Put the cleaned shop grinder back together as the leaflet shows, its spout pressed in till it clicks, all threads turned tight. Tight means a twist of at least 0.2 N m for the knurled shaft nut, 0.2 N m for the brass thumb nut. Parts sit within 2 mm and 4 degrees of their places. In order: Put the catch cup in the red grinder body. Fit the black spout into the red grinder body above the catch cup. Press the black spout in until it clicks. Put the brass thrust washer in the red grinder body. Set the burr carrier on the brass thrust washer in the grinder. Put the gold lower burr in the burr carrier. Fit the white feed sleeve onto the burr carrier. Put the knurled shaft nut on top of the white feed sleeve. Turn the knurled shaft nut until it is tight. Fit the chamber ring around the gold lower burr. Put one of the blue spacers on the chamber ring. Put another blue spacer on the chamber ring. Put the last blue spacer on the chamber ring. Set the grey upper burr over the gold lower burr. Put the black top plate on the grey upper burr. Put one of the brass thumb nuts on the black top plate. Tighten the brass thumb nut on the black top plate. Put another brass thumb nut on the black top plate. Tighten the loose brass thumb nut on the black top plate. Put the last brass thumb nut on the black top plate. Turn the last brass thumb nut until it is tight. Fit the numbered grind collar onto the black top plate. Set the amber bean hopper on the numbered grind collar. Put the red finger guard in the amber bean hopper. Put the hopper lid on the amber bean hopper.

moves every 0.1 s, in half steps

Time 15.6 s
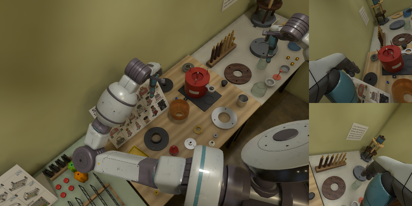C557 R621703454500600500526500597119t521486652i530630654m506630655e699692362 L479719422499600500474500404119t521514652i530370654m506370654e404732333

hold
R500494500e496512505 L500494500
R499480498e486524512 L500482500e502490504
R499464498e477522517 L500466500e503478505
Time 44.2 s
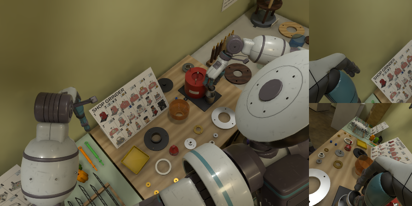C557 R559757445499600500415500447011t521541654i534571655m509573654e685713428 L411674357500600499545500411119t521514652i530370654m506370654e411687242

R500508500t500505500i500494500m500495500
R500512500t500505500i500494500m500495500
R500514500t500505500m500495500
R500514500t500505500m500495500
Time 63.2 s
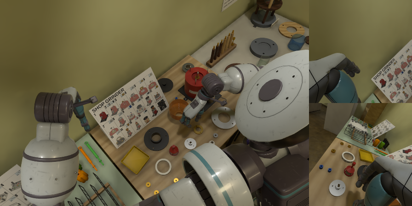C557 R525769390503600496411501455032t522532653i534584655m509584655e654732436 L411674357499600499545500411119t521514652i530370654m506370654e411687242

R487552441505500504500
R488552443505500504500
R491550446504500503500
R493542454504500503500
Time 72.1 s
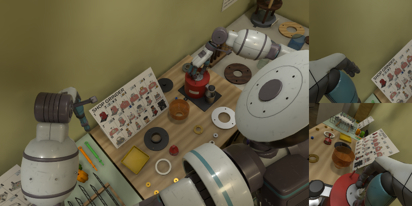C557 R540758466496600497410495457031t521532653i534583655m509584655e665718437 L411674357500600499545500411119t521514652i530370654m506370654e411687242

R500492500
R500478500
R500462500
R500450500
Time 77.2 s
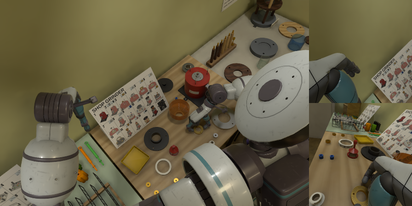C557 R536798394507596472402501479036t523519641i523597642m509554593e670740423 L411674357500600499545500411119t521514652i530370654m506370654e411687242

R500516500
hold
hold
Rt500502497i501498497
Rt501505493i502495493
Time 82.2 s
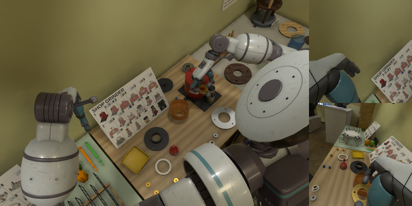C557 R542745429512595473409499458030t523524636i524592636m509556578e665716439 L411674357499600500545500411119t521514652i530370654m506370654e411687242

R498486572502492499500
R496490573501492497500
R493494576502492499500
R490502574500492500500
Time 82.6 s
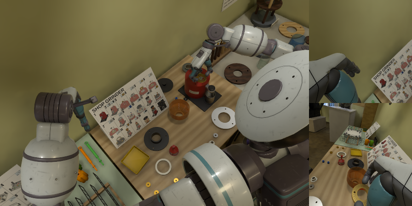C557 R541742447514596474412500452030t523524636i524592636m509556578e658714442 L411674357499600499545500411119t521514652i530370654m506370654e411687242

R491510573502492499500
R492516570502492499500e462494514
R495518557
R495516541502498499500
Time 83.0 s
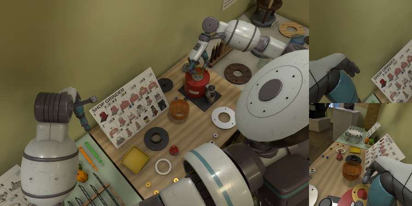C557 R540745462515595474415499448030t523524636i524592636m509556578e650714445 L411674358499600499545500411119t521514652i530370654m506370654e411687242

R498510522
hold
hold
hold
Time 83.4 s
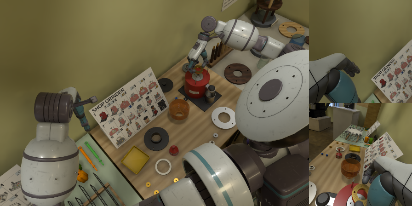C557 R540746464516595475415500447030t523524636i524592636m509556578e649714445 L411674357499600499545500411119t521514652i530370654m506370654e411687242

R503508501502500499500
R503514501
R502516499
R500514500
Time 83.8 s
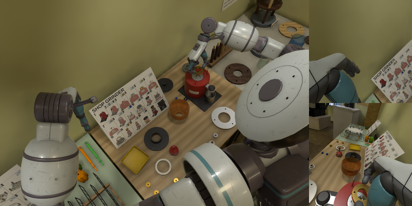C557 R540749465516596475415501447030t523524636i524592636m509556578e649715445 L411674358500600499545500411119t521514652i530370654m506370654e411687242

R500514500
R500516500
R500520500
R500522500
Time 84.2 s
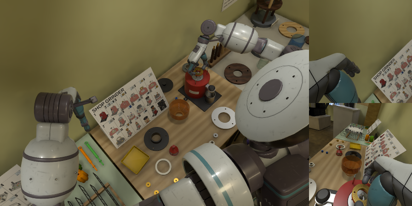C557 R540753465516596475415501447030t523524636i524592636m509556578e649717444 L411674357500600499545500411119t521514652i530370654m506370654e411687242

R500520500
R499520498502498499500
R501520497
R502520499500498500500
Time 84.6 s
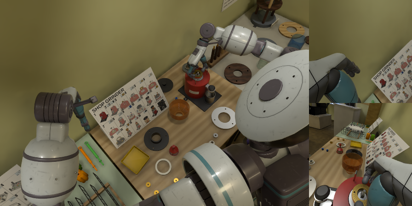C557 R540757464517596476416501447030t523524636i524592636m509556578e649719444 L411674357499600499545500411119t521514652i530370654m506370654e411687242

R501520502
R500518500
R500510500
hold
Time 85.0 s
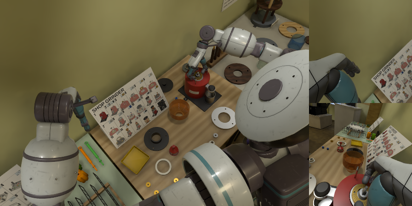C557 R540761465517596476416501446030t523524636i524592636m509556578e649720443 L411674358500600499545500411119t521514652i530370654m506370654e411687242

hold
R500500500t501515495i502487497
Rt501505498i501495499
Rt500499501i500500501
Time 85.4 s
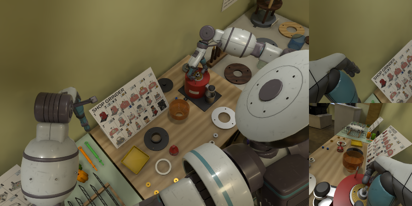C557 R540761464517596476416501446029t523524636i524592636m509556578e649720443 L411674357499600499545500411119t521514652i530370654m506370654e411687242

Rt499499502i499501501
Rt497499502i499501502
Rt498498503i499503504m500499503
Rt500497502i499503504m500500507
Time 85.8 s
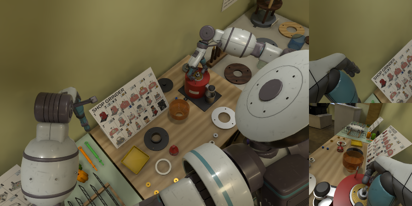C557 R540761465517596476416501446032t521522639i524594639m509555579e649720443 L411674357500600499545500411119t521514652i530370654m506370654e411687242

Rt501498502m500500507
R500498500m500499507
R500486500t500499500m500499506e501488506
R500474500t500499500m500499505
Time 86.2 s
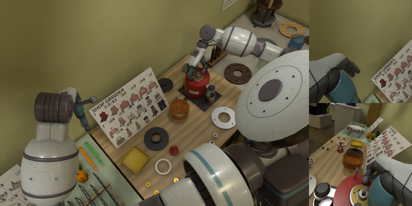C557 R540759465517596476416501446034t522520640i523596642m509554589e649719444 L411674357500600499545500411119t521514652i530370654m506370654e411687242

R500460500m500500504
R500454500
R500450500
R500452500
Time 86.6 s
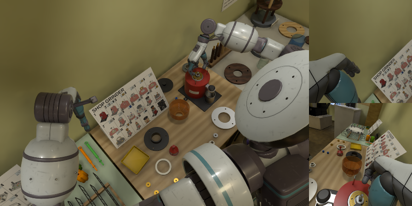C557 R540749464517596476416501446035t523520640i523596642m509554592e649716445 L411674357499600499545500411119t521514652i530370654m506370654e411687242

R498460501
R498470501m500500501
R500484500
hold
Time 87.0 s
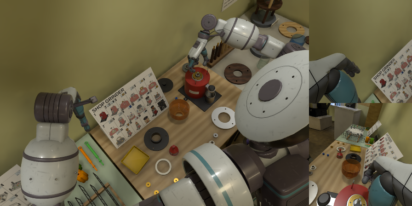C557 R540744465517596476416501446035t523520640i523596642m509554593e648713446 L411674357500600499545500411119t521514652i530370654m506370654e411687242

R500500500
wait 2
Rt501497503i500505505m500500505
Rt502488509i503515511m499503524
Rt501477512i505525512m498529550
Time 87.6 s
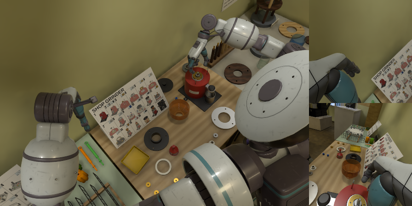C557 R540744465517596476416501446043t524515644i523603648m508553602e648714446 L411674357500600499545500411119t521514652i530370654m506370654e411687242

Rt495473508i509523507m500567553
Rt497480502i507516501m502564534
Rt500491500i506507499m502543511
Rt501496499m501520500
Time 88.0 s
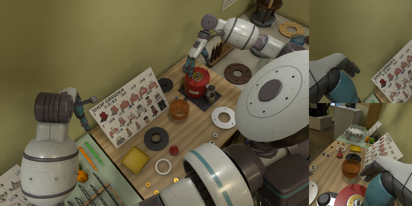C557 R540744465517596476416501446117t522488652i533629654m509623656e648714446 L411674357500600499545500411119t521514652i530370654m506370654e411687242

hold
hold
hold
R498490483t500507502i500498501m500498500e507490501
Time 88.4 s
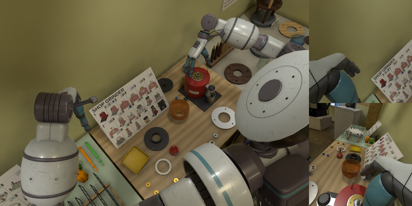C557 R540744465517596476416501446119t522486652i534629654m509630655e648714446 L411674357500600499545500411119t521514652i530370654m506370654e411687242

R495482462t500510502i500495501m500495500
R496480441t500513501i500492501m500491500
R500488428t500512500i500491500m500490500
R501496422500498500500t500510500i500490500m500489500
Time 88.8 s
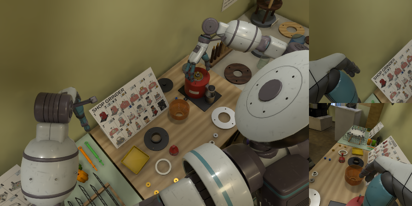C557 R539740453517596477416502446100t522500654i534620655m509621654e652713445 L411674357500600499545500411119t521514652i530370654m506370654e411687242

R505508420500496500500t500509500i500490500m500489500
R506516422502490504500t500510500i500490500m500489500e521510489
R508520423503484505500t500511500i500490500m500489500e519510490
R510522422504478507500t500510500i500490500m500489500e515514490
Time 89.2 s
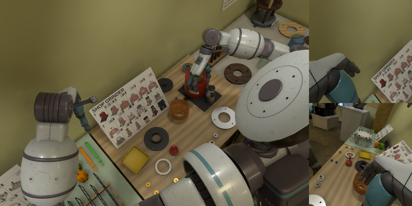C557 R541744434517597481421502438071t522514654i534606655m509605655e656715443 L411674357500600499545500411119t521514652i530370654m506370654e411687242

R511526424506476508500t500509500i500490500m500489500
R512528425506476508500t500508500i500489500m500489500
R514530424505476509500t500508500i500489500m500489500
R515532426505476509500t500508500i500489500m500489500
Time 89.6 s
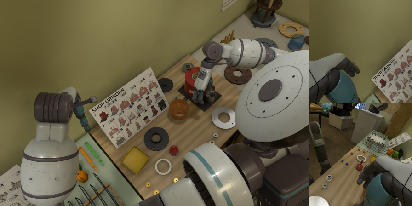C557 R543750417513599489434501425047t522524654i534592655m509591655e658719440 L411674357500600499545500411119t521514652i530370654m506370654e411687242

R515532426505476509500t500509500i500494500m500495500
R516534428505476509500t500503500i500494500m500495500e506516490
R517534430505476509500t500504500
R517538430505476509500t500505499i500495499m500496499
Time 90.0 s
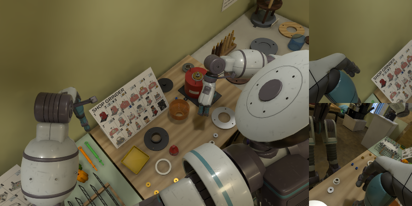C557 R546758402508600496449501414034t522530654i534585655m509585655e660723438 L411674357500600499545500411119t521514652i530370654m506370654e411687242

R518540431503476510500t500501500i500499500m501499500
R517542434503476510500t499500500
R518544436503476510500i500501500
R516548437502482508500
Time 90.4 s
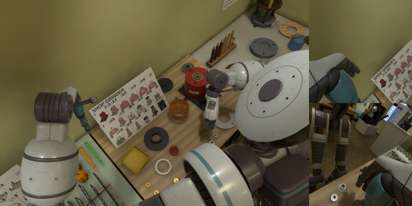C557 R549768387501600500465501406032t521531653i534584655m509585655e661730434 L411674357500600499545500411119t521514652i530370654m506370654e411687242

R514552442500488504500
R512556450e507526483
R510560456500498500500
R508556468
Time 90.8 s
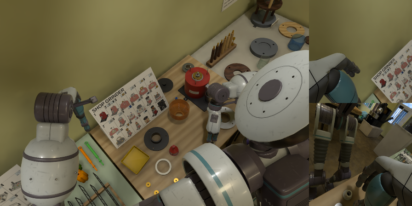C557 R551781377500600501469501405033t521531654i534584655m510585655e663736430 L411674357500600499545500411119t521514652i530370654m506370654e411687242

R504544482
R501524493
hold
hold
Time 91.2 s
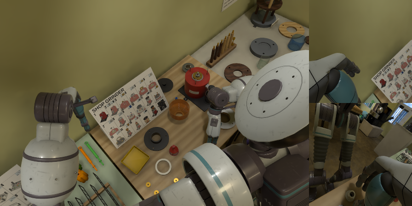C557 R552785375500600501469501405033t521531654i534584655m510585655e663739428 L411674357499600500545500411119t521514652i530370654m506370654e411687242

R504512495498498501500
R508528489
R509538488
R506540490
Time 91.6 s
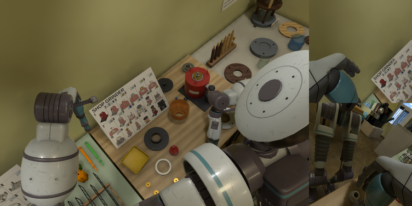C557 R553792373500600500469500405033t521531654i534584655m510585655e665741426 L411674357500600499545500411119t521514652i530370654m506370654e411687242

R503534494
R501526497
R500512500
R500504500
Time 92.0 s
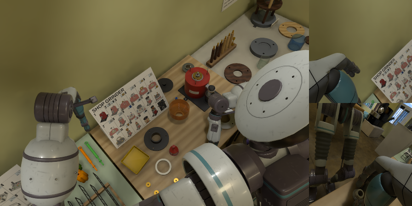C557 R553796373500600500469500405032t521531653i534584655m510585655e666743424 L411674357500600499545500411119t521514652i530370654m506370654e411687242

hold
Rt500505500i500497500m500496500
Rt500506500i500495500m500495500
Rt500506500i500495500m500495500
Rt500505500i500495500m500495500
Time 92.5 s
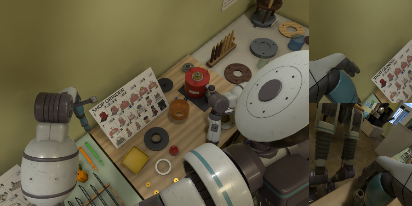C557 R553796373500600500469500405022t521537654i534579655m509579655e666743424 L411674357500600499545500411119t521514652i530370654m506370654e411687242

Rt500505500i500495500m500495500
Rt500505500i500495500m500495500
Rt500500499i500495500m500499500
Rt500502499i500499500m499498499
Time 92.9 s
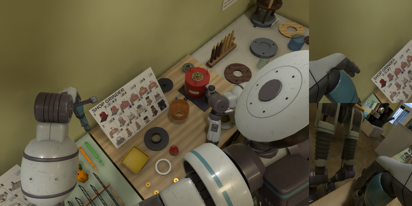C557 R553796373500600500469500405016t521539654i534575655m510576655e666743424 L411674357500600499545500411119t521514652i530370654m506370654e411687242

Rt501507498i499499499m499497498
Rt501511498i499498499m499496499
R500490500t501509498m500497499
R500474500t500507498
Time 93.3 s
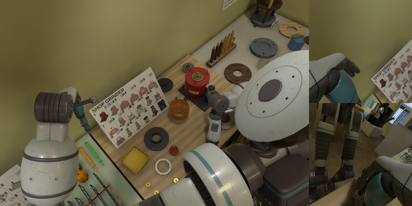C557 R553795373500600500469500405014t522542653i534576655m509576655e666743424 L411674357500600499545500411119t521514652i530370654m506370654e411687242

R499456503i499496498m500496498
R497442506500502500500
R493430517500510500500
R491422534500522500500t500508498i500496499e513458520
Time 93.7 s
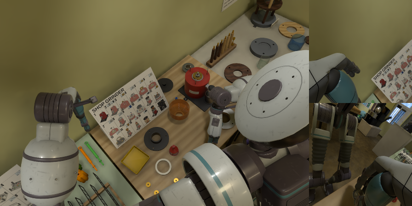C557 R552781376500600500464500407014t521541653i533575654m509575654e665739427 L411674357500600499545500411119t521514652i530370654m506370654e411687242

R490424553500530500500t500509498m500496499e525450516
R491434564498534501500e533452510
R492446574497536499500i499495499
R492452582500536500500m500495498
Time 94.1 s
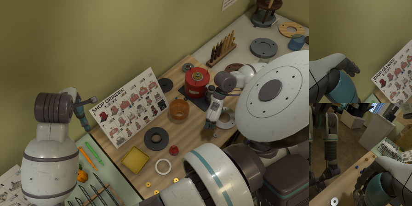C557 R551768388500600499445499417014t521541653i534575654m509576655e671728430 L411674357500600499545500411119t521514652i530370654m506370654e411687242

R492454586500536500500
R493456588500536500500
R493458592502536499500
R495458591502536499500
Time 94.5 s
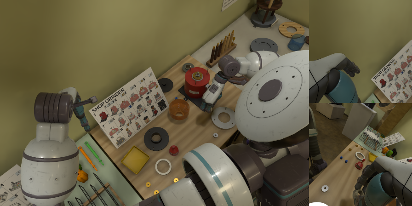C557 R550758407500600500424500435014t521541653i534575654m509576655e677720430 L411674357500600500545500411119t521514652i530370654m506370654e411687242

R493458592501536502500
R494460594501536502500e517466502
R495462591502536499500
R493460592502536499500
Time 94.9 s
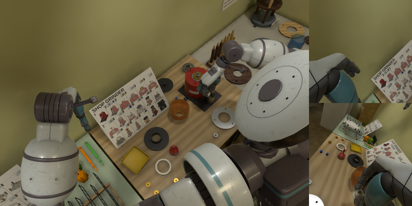C557 R548748430500600499408500461014t521541653i534575654m509576655e681714430 L411674357499600500545500411119t521514652i530370654m506370654e411687242

R491462593503534501500
R490464592503534501500
R487470591500536500500
R485476590500536500500e486488512
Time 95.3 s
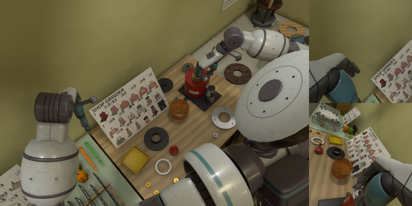C557 R546740450500600499401500487014t521541653i534575654m509576655e679711432 L411674357499600499545500411119t521514652i530370654m506370654e411687242

R479490584503534501500e483492514
R474506571503534501500
R473518551502528499500
R479520532503520501500
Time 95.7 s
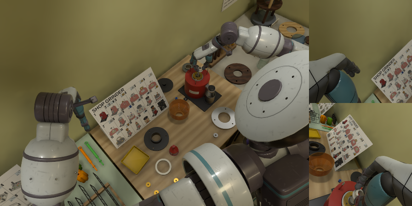C557 R541741464500600499400500510014t521541653i534575654m509576655e675711435 L411674357499600499545500411119t521514652i530370654m506370654e411687242

R485518515503512501500
hold
hold
hold
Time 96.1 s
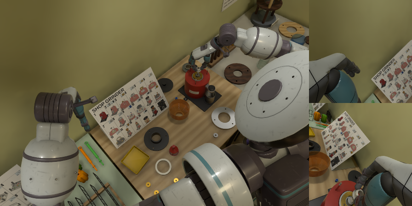C557 R540743465499600500401499513014t521541653i534575654m509576655e673712436 L411674357499600499545500411119t521514652i530370654m506370654e411687242

R500502500
hold
R500502500
R500502500
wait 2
R501510497501500502500
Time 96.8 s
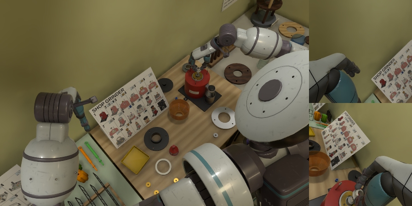C557 R540743466499600500401499513014t521541653i534575654m509576655e673712435 L411674357500600499545500411119t521514652i530370654m506370654e411687242

R501518497
R501518497501500502500
R500514500
R500514500
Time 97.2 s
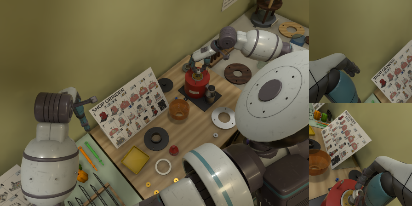C557 R540747465498600501401498513014t521541653i534575654m509576655e675714434 L411674357500600499545500411119t521514652i530370654m506370654e411687242

R500518500
R500520500
R500522500
R500520500
